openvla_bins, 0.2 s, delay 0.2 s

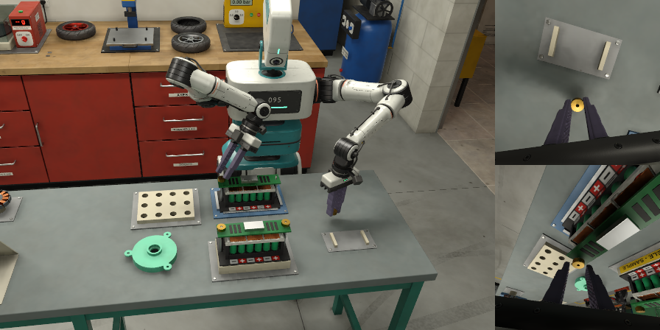R -85 27 1603, -50 85 15, 63 47 -62, 33. L 303 159 1601, -4 81 58, -84 28 -46, 24. Base. Camera 1094, 4 -81 -58

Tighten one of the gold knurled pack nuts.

117 122 128 144 140 112 67 104 104 126 128 107 113 32 128 128 128
